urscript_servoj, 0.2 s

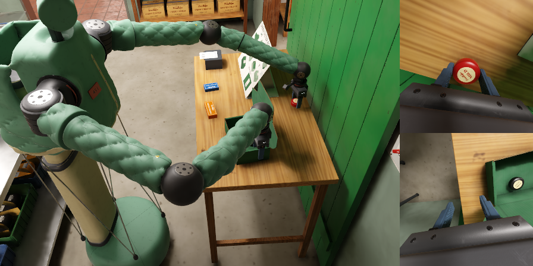R joints 87 29 -102 95 85 -77 51, 797 -34 190, 0 0 -100, -29 96 0, 60. L joints 77 33 -103 43 98 -68 26, 1007 469 43, 0 0 -100, -29 96 0, 57. Torso joints 852. Base. Camera 749 -1007 1263, -14 70 -70, 99 13 -7
servoj([1.5124, 0.4993, -1.7789, 1.6613, 1.4896, -1.3364, 0.8826]) # right
rq_move(116) # right
servoj([1.3432, 0.5775, -1.8043, 0.7462, 1.7038, -1.1786, 0.4617]) # left
rq_move(123) # left
set_torso([0.852])
set_base([0.000, 0.000, 0.0000])

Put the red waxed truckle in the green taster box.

servoj([1.5131, 0.5001, -1.7786, 1.6629, 1.4895, -1.3367, 0.8833]) # right
servoj([1.4192, 0.6315, -1.8099, 0.8539, 1.6920, -1.2312, 0.5132]) # left
rq_move(128) # left
set_base([0.000, 0.000, -0.0006])
